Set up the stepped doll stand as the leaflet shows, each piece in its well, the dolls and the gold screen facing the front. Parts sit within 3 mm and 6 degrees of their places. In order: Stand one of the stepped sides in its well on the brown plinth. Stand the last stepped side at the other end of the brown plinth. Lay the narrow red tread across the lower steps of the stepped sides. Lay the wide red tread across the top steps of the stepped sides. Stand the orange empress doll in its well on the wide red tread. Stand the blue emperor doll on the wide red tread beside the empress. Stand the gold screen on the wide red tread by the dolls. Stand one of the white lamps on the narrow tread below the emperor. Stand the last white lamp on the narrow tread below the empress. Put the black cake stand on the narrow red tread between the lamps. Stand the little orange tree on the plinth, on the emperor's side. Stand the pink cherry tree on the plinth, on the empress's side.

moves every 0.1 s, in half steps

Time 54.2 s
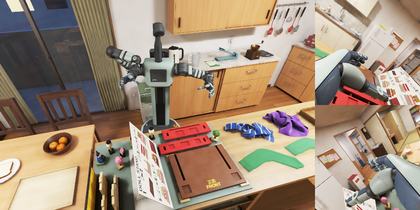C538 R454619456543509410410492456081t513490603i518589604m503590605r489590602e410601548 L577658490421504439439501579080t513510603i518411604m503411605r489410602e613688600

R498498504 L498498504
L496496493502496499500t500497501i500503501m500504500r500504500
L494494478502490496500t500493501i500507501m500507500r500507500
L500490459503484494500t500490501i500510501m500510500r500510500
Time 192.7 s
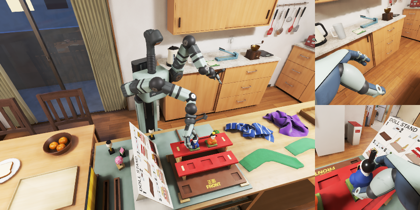C538 R544685397538583459428499431049t513508605i520569605m505570605r491534554e493623464 L622667545564577498496501400066t513500605i520422605m505421605r491466555e551586544

hold
R492486507t500497500i500504500m500504500
R489474509
R485462513t500497500
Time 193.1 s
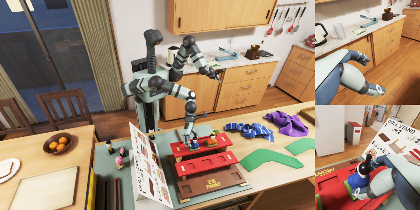C538 R543682398538583459428499431054t512506605i520573606m506573605r491534555e492621465 L622667545564577498496501400066t513500605i520422605m505421605r491466555e551586544

R484460516
R486462515i500501500
R487472510
R491484505
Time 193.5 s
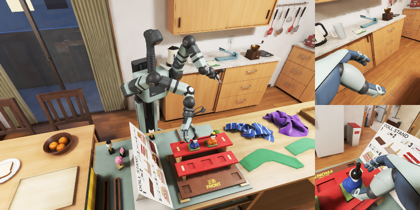C538 R541675401538583459428499431056t512505605i520574606m506574605r491534555e489615466 L622667545564577498496501400066t513500605i520422605m505421605r491466555e551586544

hold
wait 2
Ri500501500
Rt500496500i499505500m500503500r500499505
Rt500491500i499510500m499508501r499502522
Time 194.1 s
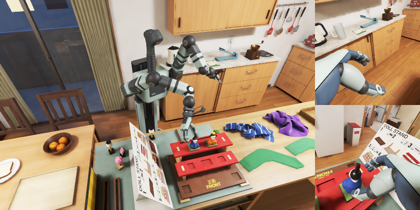C538 R541675401538583459428499431061t512503605i519577606m505576605r491533558e489615466 L622667545564577498496501400066t513500605i520422605m505421605r491466555e551586544

Rt500487499i498512499m498512500r498524543
Rt500489498i498507499m498512499r498548541
Ri499505499m499508500r499548523
Rr500533504
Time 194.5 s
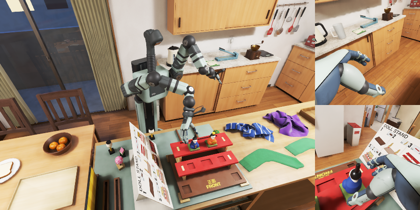C538 R541675401538583459428499431081t512491603i518588604m504589605r490579604e489615466 L622667545564577498496501400066t513500605i520422605m505421605r491466555e551586544

Rm500501500r500516498
Rr500508498
Rr500504499
hold
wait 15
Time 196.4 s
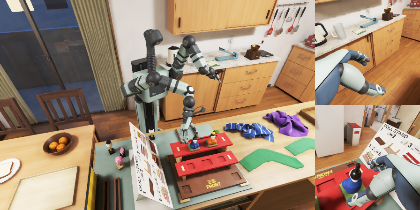C538 R541675401538583459428499431081t512490603i518589604m504589605r490590602e489615466 L622667545564577498496501400066t513500605i520422605m505421605r491466555e551586544

R483488498t500508502i500497501m500497500r500497500
R466474496t500512502i500494501m500494500r500493500e475470505
R438458489t500514501i500491501m500491500r500491500e453452502
R418450485t500512500i500490500m500490500r500490500e436442502
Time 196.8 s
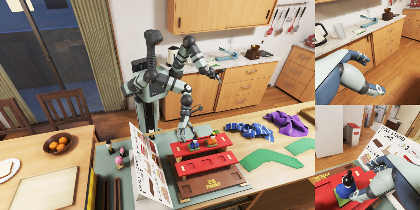C538 R535671399538583459428498431069t512501605i518582606m504583605r490583602e483609467 L622667545564577498496501400066t513500605i520422605m505421605r491466555e551586545

R405448478500502500500t500510500i500490500m500489500r500489500e427442500
R398450475500504500500t500510500i500490500m500489500r500489500
R396454472500504500500t500511500i500490500m500489500r500489500
R394458468500504500500t500505500i500490500m500489500r500489500
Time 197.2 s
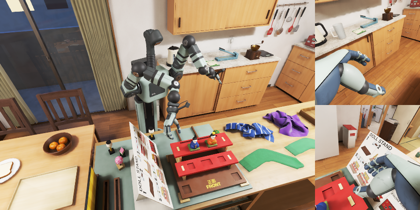C538 R515660394537583458427499432043t512514605i518569606m504570605r490570602e466598466 L622667545564577498496501400066t513500605i520422605m505421605r491466555e551586544

R396462467500506500500t500503500i500489500m500489500r500489500
R393466466500508500500t500503500i500495500m500495500r500495500
R393470466500508500500i500496500m500496500r500496500
R392476465500508500500t500501500m499500500
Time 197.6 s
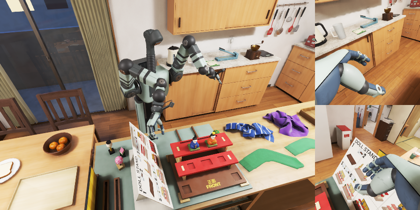C538 R493653387535583457423499436030t512518605i518560606m504560605r490560602e449593465 L622667545564577498496501400066t513500605i520422605m505421605r491466555e551586544

R393482462498508501500t501504499i500495499m500498500
R393486462498510501500t500501500i500499500m500499500e431510484
R392492460499512498500t500501500
R394498459499512498500
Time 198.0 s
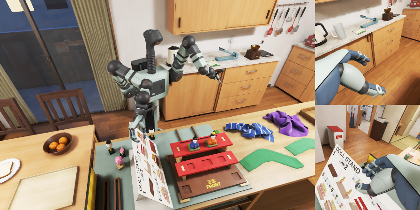C538 R470651379532583454419499441026t513519604i518558605m503559605r490559602e434595463 L622667545564577498496501400066t513500605i520422605m505421605r491466555e551586544

R394504459497514499500i500501500
R396512458497514499500
R398522459497514499500
R401530460497516499500
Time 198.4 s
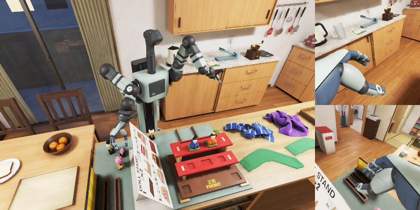C538 R449653370529582450414499449027t513520605i518559606m503559605r490559602e423598460 L622667545564577498496501400066t513500605i520422605m505421605r491466555e551586544

R404540460497516499500
R407548461497516499500
R409556462497516499500
R414562462497518499500
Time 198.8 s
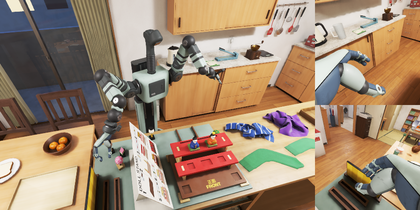C538 R429663361523581446409499459027t513520605i518559606m503559605r490559602e416605455 L622667545564577498496501400066t513500605i520422605m505421605r491466555e551586544

R417566464497518499500
R422568464497518499500
R427566465497516499500
R434562469497514499500
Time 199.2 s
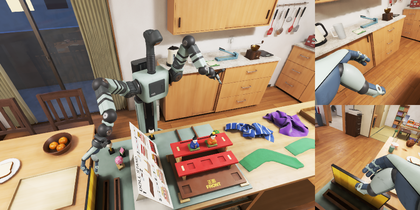C538 R413676354517580443405499470027t513520605i518559606m503559605r490559602e413614448 L622667545564577498496501400066t513500605i520422605m505421605r491466555e551586544

R452548477497510499500
R468534484497508499500
R485514495
hold
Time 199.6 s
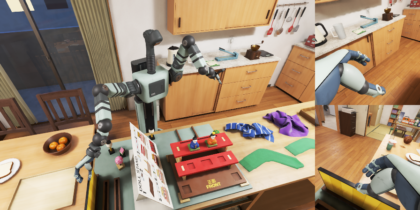C538 R404686348513579440403499477027t513520605i518559606m503559605r490559602e413620444 L622667545564577498496501400066t513500605i520422605m505421605r491466555e551586544

R502496503
hold
R501500502
R502512499
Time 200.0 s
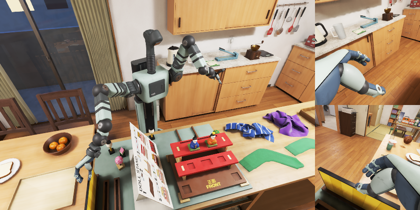C538 R404686348513579440403499477027t513520605i518559606m503559605r490559602e413620444 L622667545564577498496501400066t513500605i520422605m505421605r491466555e551586544

R502524496502500499500
R503536494
R504544491
R505542488
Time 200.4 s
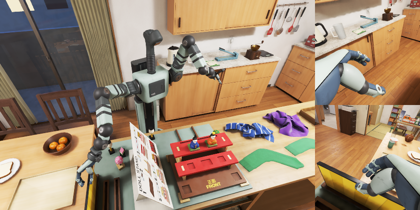C538 R404693347514580441403499477027t513520605i518559606m503559605r490559602e415625441 L622667545564577498496501400066t513500605i520422605m505421605r491466555e551586544

R504536486t500502500i500498500m500498500r500498500
R505528488500500500500t500505500i500494500m500495500r500495500
R504522491t500505500m500495500
R502512496t500505500i500494500m500495500r500495500
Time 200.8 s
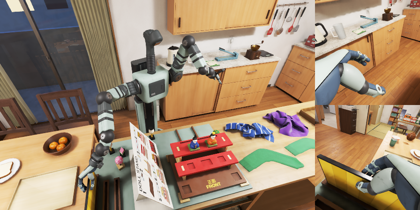C538 R405700343513580441403499477018t513523605i518554606m503555605r490555602e418630437 L622667545564577498496501400066t513500605i520422605m505421605r491466555e551586544

Rt500504500i500494500m500495500r500495500
Rt500504500i500494500m500495500r500495500
Rt500505500i500494500m500495500r500495500
Rt500505500i500493500m500495500r500495500
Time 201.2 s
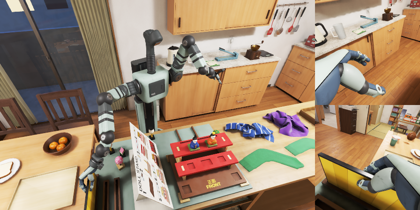C538 R405701343514580441403499477008t513527605i518548606m503549605r490549602e419630437 L622667545564577498496501400066t513500605i520422605m505421605r491466555e551586545

Rt500500499i500498499m500495500r500495500
Rt500504498i500496498m500499499r500494500
Rt501511497i499494498m500499499r500494500
Rt501518495i499492498m500499499r500498499
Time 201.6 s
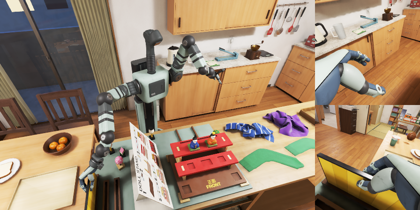C538 R405701343513580441403499477007t513526605i518545606m503546605r489545603e419630437 L622667545564577498496501400066t513500605i520422605m505421605r491466555e551586544

Rt502519494i499492497m500497499r500496498
R501490502i500491496m500497498r501495498
R501480502t501516494r501495498
R501468502
